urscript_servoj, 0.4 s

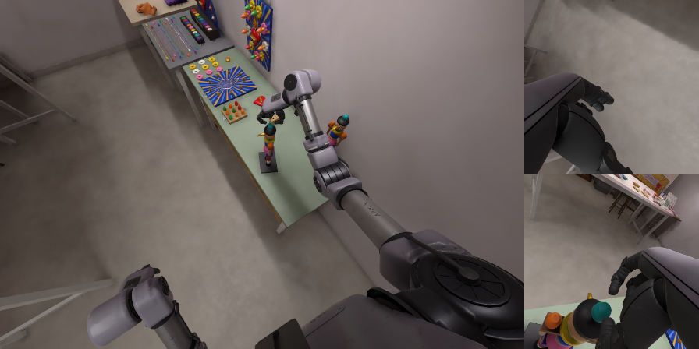R joints 44 14 74 44 -95 -48, 640 -294 346, 1 2 -100, 59 81 2, 17, tips 16 24 109, 23 68 110, 5 43 74, -11 40 66, -27 38 59. L joints -15 3 140 -10 -108 -12, 276 329 274, -34 28 -90, -93 1 36, 96, tips 15 12 123, 26 -105 124, 5 -106 125, -16 -106 122, -40 -102 103. Torso joints 625. Base. Head -28 66. Camera 213 -28 935, 36 -19 -91, -47 -88 0
servoj([0.7642, 0.2527, 1.2936, 0.7666, -1.6587, -0.8444]) # right
rq_move(211) # right
set_thumb([0.016, 0.024, 0.109]) # right
set_index([0.023, 0.068, 0.110]) # right
set_middle([0.005, 0.043, 0.074]) # right
set_ring([-0.011, 0.040, 0.066]) # right
set_little([-0.027, 0.038, 0.059]) # right
servoj([-0.2570, 0.0517, 2.4353, -0.1778, -1.8809, -0.2096]) # left
rq_move(0) # left
set_thumb([0.015, 0.012, 0.123]) # left
set_index([0.026, -0.105, 0.124]) # left
set_middle([0.005, -0.106, 0.125]) # left
set_ring([-0.016, -0.106, 0.122]) # left
set_little([-0.040, -0.102, 0.103]) # left
set_torso([0.625])
set_base([0.000, 0.000, 0.0000])
set_head([-0.4870, 1.1502])

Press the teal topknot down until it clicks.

servoj([0.7648, 0.2523, 1.2929, 0.7667, -1.6590, -0.8453]) # right
rq_move(233) # right
set_thumb([0.015, 0.029, 0.109]) # right
set_index([0.023, 0.060, 0.110]) # right
set_middle([0.005, 0.043, 0.073]) # right
set_ring([-0.012, 0.041, 0.066]) # right
